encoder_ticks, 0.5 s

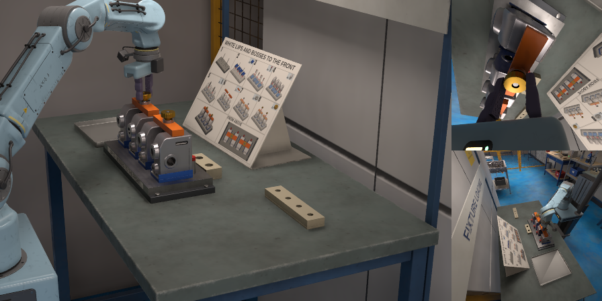R joints -44 50 -7 52 -22 94 63, 558 434 185, 0 1 -100, 79 61 0, 33. Torso joints 522. Base. Camera -62 -1403 707, 40 86 -33, 91 -42 0
1548,2618,1966,2636,1797,3113,2759,33,522,0,0,2048

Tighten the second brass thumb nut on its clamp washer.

1492,2614,1801,2671,1925,3111,3387,0,522,0,0,2048
